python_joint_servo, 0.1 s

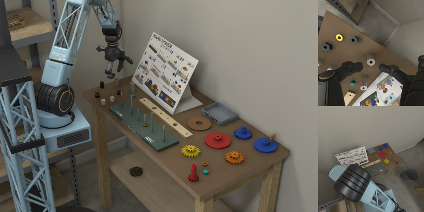R joints -35 32 11 110 -12 35 17, 520 442 76, 5 4 -100, 79 60 6, 40, tips 0 -33 158, 30 124 157, 0 30 160, -30 125 157. Torso joints 496. Base. Camera -333 -1745 1321, 39 76 -53, 89 -46 0
arm.servo_j([-0.613, 0.565, 0.198, 1.916, -0.203, 0.616, 0.290])
arm.gripper.move(0.040)
arm.move_thumb(0.000, -0.033, 0.158)
arm.move_index(0.030, 0.124, 0.157)
arm.move_middle(0.000, 0.030, 0.160)
arm.move_ring(-0.030, 0.125, 0.157)
torso.move(0.496)
base.move(0.000, 0.000, 0.000)

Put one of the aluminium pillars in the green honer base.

arm.servo_j([-0.620, 0.587, 0.191, 1.915, -0.209, 0.596, 0.296])
arm.move_middle(0.000, 0.031, 0.160)
arm.move_ring(-0.030, 0.124, 0.157)
